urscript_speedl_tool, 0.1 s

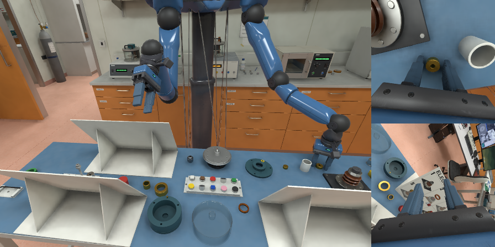R -143 258 546, -9 61 -79, -39 -75 -53, 44. L 595 633 653, 0 100 0, -86 0 51, 40. Base. Camera 647, -2 51 86, 100 3 0

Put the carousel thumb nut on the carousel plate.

speedl(in_tool([0.000, 0.000, 0.000, 0.00, 0.00, 0.00]), a=5) # right
rq_move(137) # right
speedl(in_tool([0.000, 0.000, 0.000, 0.00, 0.00, 0.00]), a=5) # left
rq_move(255) # left
set_base([0.000, 0.000, 0.00])
